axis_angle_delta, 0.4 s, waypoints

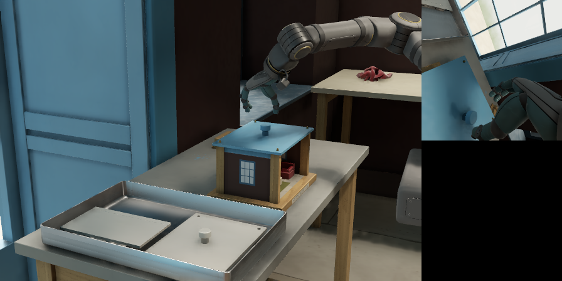R 526 -18 224, -4 -41 -91, 100 -9 0, 60, tips 12 3 104, 18 76 105, 3 76 105. Base. Camera 105 1272 538, 38 -88 -28, -92 -40 0

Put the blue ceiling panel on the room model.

position: 0.3 3.4 4.4; rotation: -1.00 0.08 0.00 17.7; gripper: 6.1; thumb: 0.0 0.0 0.0; index: 0.0 0.0 0.0; middle: 0.0 0.0 0.0
base: 0.0 0.0 0.0
